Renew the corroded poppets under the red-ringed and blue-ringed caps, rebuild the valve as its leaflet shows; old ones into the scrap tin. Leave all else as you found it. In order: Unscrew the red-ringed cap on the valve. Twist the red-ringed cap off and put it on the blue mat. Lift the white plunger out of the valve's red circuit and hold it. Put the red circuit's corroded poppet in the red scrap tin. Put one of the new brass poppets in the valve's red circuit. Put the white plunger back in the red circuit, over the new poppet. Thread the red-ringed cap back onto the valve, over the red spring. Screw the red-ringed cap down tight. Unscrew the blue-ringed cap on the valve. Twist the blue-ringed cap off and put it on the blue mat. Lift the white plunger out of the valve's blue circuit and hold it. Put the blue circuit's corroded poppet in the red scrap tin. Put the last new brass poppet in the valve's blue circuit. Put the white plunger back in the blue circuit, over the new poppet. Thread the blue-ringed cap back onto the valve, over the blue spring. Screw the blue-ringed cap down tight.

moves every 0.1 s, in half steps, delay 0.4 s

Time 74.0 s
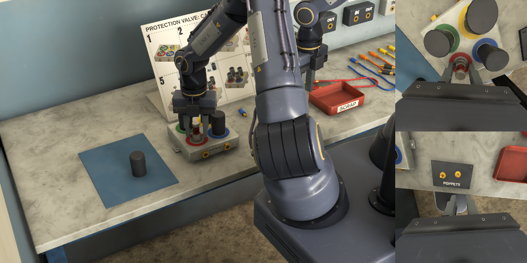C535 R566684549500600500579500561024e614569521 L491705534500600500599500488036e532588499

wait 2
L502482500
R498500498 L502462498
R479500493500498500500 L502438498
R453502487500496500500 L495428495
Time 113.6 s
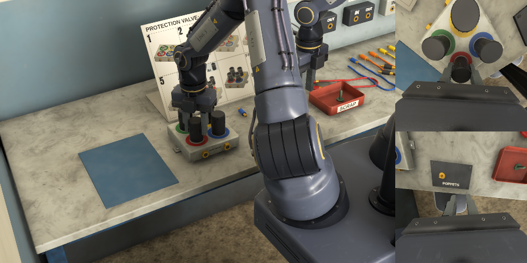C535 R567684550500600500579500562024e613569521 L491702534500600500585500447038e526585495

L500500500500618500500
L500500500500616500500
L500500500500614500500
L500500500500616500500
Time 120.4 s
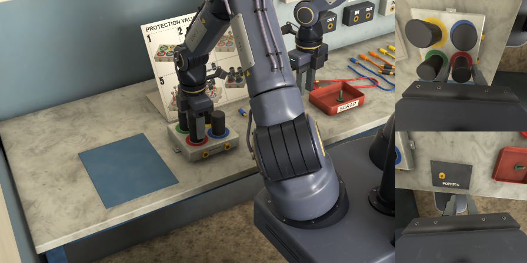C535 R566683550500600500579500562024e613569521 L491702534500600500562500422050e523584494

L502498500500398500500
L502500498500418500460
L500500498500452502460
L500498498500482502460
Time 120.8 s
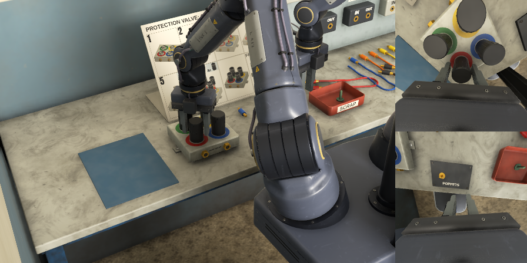C535 R566683550500600500579500562024e613569521 L491702534500600500600500494050e532587499

hold
L500498498500500500460
L502498498500500500490
L502498498500502500490
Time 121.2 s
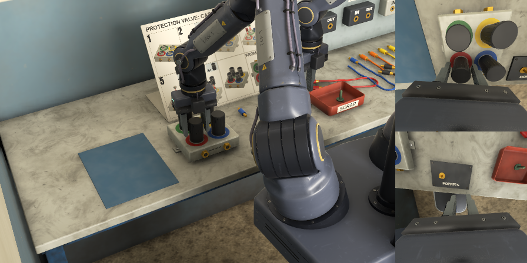C535 R566683550500600500579500562024e613569521 L491703534500600500594500533048e537589501

L502500498500524500490
L502500498500552500500
L500500498500580500500
L500500498500602500500
L500500498500612500500
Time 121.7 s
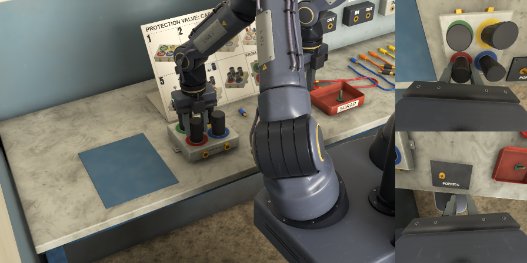C535 R566684550500600500579500562024e613569521 L491703534500600500595500531038e536589500

L500500498500618500500
L500500498500616500500
L500500498500616500500
L500500498500618500500
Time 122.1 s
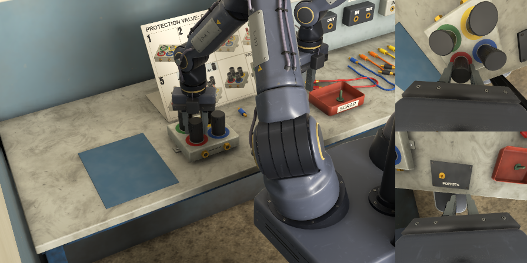C535 R567684550500600500579500562024e613569521 L491703534500600500595500470038e529586497

L500500498500614500500
L500500498500616500500
L500500498500618500500
L500500500500614500500
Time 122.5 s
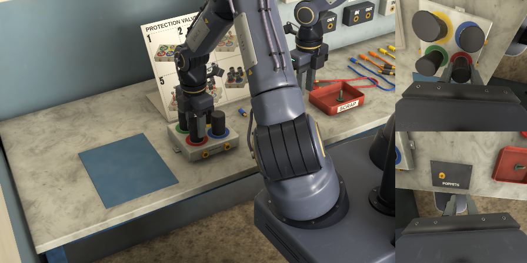C535 R567684550500600500579500562024e613569521 L491703534500600500550500413038e521584493

L500500500500614500500
L500500500500618500500
L500500500500618500500
L500500500500614500500
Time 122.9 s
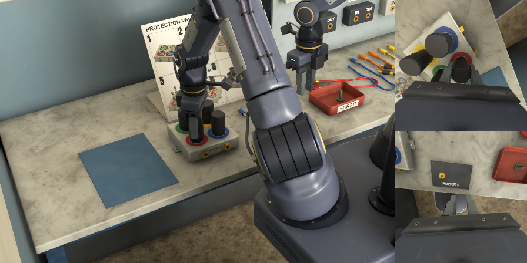C535 R566684550500600500579500562024e613569521 L491703534500600500469500405038e512583489

L500502500500614500500
L500502500500616500500
L500502500500614500500
L500502500500616500500
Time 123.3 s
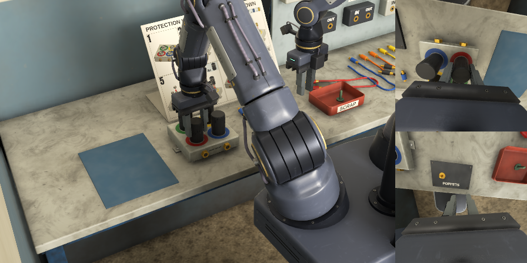C535 R566683550500600500579500562024e613569521 L491703534500600500405500470038e502584484

L500502500500618500500
L502502500500618500500
L502502500500616500500
L502502500500614500500
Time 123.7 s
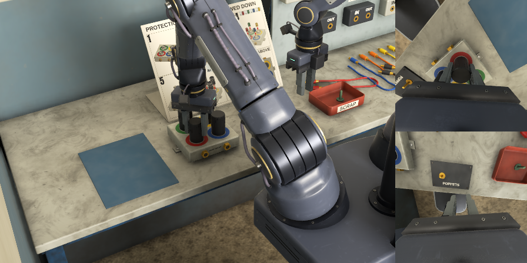C535 R566683550500600500579500562024e613569521 L491703534500600500413500550038e494587480

L502502500500614500500
L502502500500616500500
L502502500500616500500
L502502500500604500500
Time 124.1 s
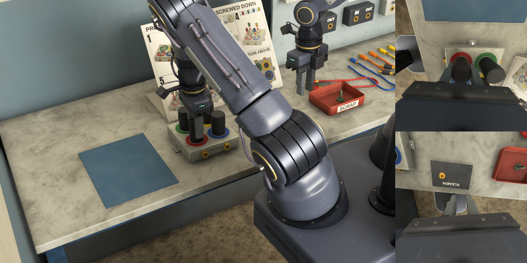C535 R566683550500600500579500562024e613569521 L491703534500600500471500596038e489589478

L502502498500584500500
L502502498500566500500
L502502498500554500500
L502502498500544500500
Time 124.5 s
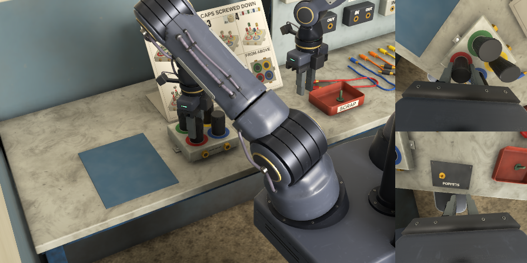C535 R566683550500600500579500562024e613569521 L491703534500600500559500581038e481594475

L503502495500538500500
L501502496500524500500
hold
L501502496498506500500
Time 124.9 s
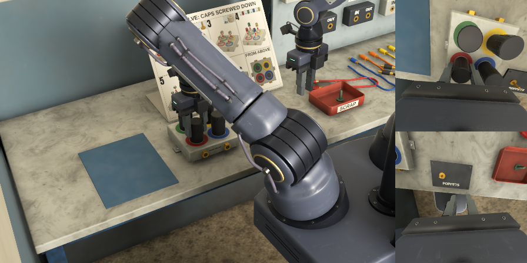C535 R566684550500600500579500562024e613569521 L491703534500600500588500548039e479596473

hold
L501502496498504500514
hold
hold
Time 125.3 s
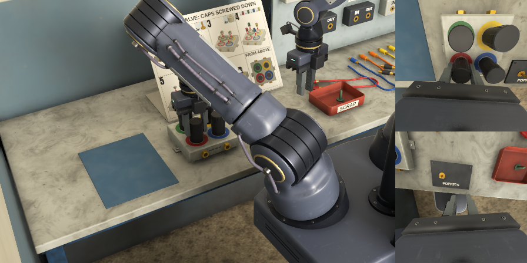C535 R566683550500600500579500562024e613569521 L491703535500600501593500537039e478597473

hold
hold
L504498497
hold
L502482500500504500500
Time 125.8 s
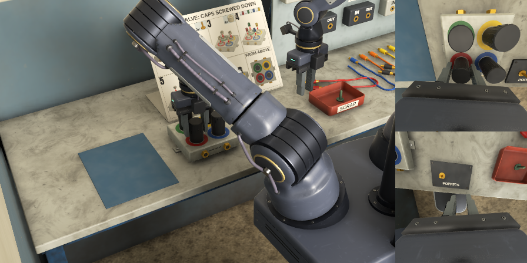C535 R566683550500600500579500562024e613569521 L491703534500600500593500536051e478597473

L502464500500508500500
L506446501502512500500
L512438502502514500500
L532450513500516500500
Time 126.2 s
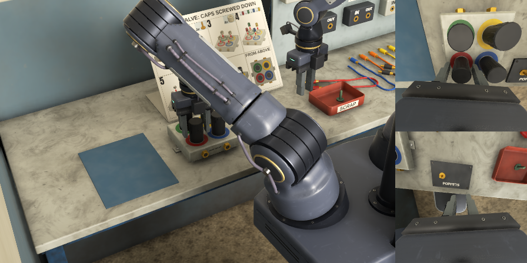C535 R566683550500600500579500562024e613569521 L491703534500600500594500535053e478596473

L553472526500518500500
L562496531500518500500
L559510529500518500500
L544532519500518500500
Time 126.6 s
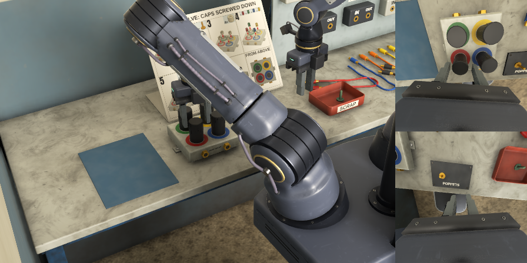C535 R566683550500600500579500562024e613569521 L493692535500600501596500526053e481592470

L524552508500516500500
L508556501500512500500
L502544500500510500500
L500526500
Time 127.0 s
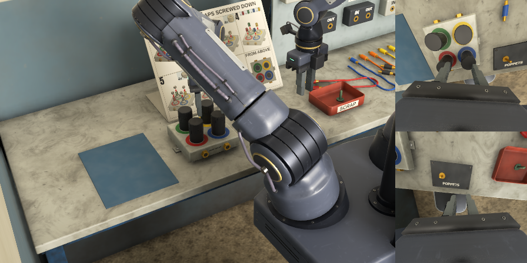C535 R566683550500600500579500562024e613569521 L505692541500600500599500513053e483594478

L502510498500502500500
hold
hold
hold
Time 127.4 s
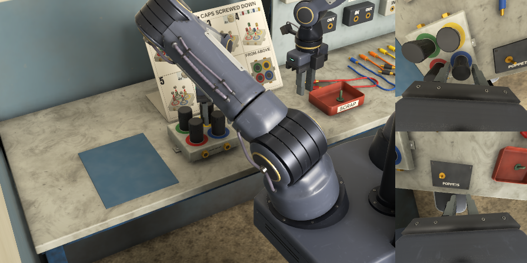C535 R566683550500600500579500562024e613569521 L506703542500600500600500504053e482600482

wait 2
L500498498500500500460
L500498498500500500460
L500498500500500500460
L502498500500500500460
L500498500502500500490
L500498500500500500490
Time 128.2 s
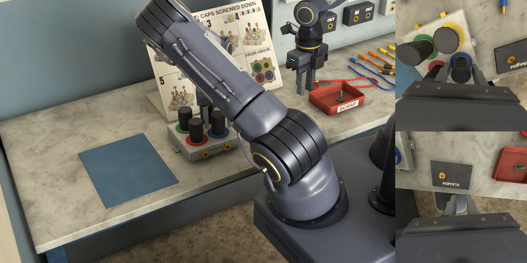C535 R566683550500600500579500562024e613569521 L506703542500600500600500504053e482600482

L500498500500490500490
L500498500502464500500
L500498500500432500500
L500498500500404500500
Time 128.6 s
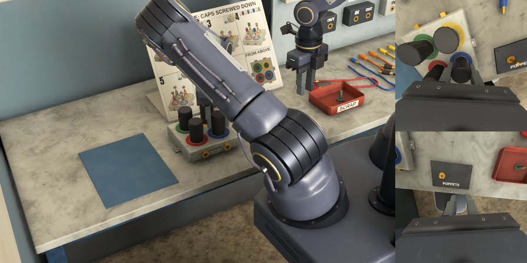C535 R566683550500600500579500562024e613569521 L506703542500600500600500504038e482600482

L500498500500388500500
L500498500500382500500
L500498500500380500500
L500498500500382500500
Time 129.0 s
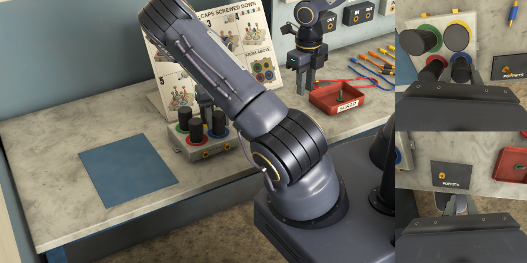C535 R566683550500600500579500562024e613569521 L506703542500600500590500544038e485597483

L500498500500382500500
L500498500500380500500
L500498500500382500500
L500498500500384500500
